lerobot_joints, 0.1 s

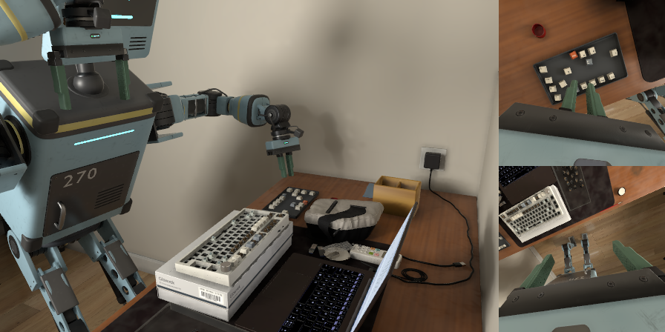R joints 157 32 -78 95 -53 116 -105, 400 -149 1216, 1 0 -100, 0 -100 0, 110. L joints 132 109 -105 112 -90 72 -21, 356 567 853, 26 -10 -96, -40 -92 -1, 18. Torso joints 361. Base. Camera 1073 -561 1319, -59 75 -31, 79 61 -2
{"right_j1.pos": 156.9, "right_j2.pos": 32.0, "right_j3.pos": -77.5, "right_j4.pos": 95.1, "right_j5.pos": -53.2, "right_j6.pos": 115.5, "right_j7.pos": -104.8, "right_grip.pos": 100, "left_j1.pos": 131.8, "left_j2.pos": 109.3, "left_j3.pos": -104.9, "left_j4.pos": 111.8, "left_j5.pos": -89.6, "left_j6.pos": 72.0, "left_j7.pos": -21.2, "left_grip.pos": 16, "t1.pos": 360.7, "forward.pos": 0.0, "left.pos": 0.0, "turn_left.pos": 0.0}

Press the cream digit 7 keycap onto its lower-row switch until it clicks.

{"right_j1.pos": 156.8, "right_j2.pos": 32.1, "right_j3.pos": -77.6, "right_j4.pos": 95.1, "right_j5.pos": -53.3, "right_j6.pos": 115.5, "right_j7.pos": -104.8, "right_grip.pos": 100, "left_j1.pos": 131.9, "left_j2.pos": 112.1, "left_j3.pos": -108.6, "left_j4.pos": 106.1, "left_j5.pos": -90.5, "left_j6.pos": 67.7, "left_j7.pos": -21.5, "left_grip.pos": 16, "t1.pos": 361.3, "forward.pos": 0.0, "left.pos": 0.0, "turn_left.pos": 0.0}
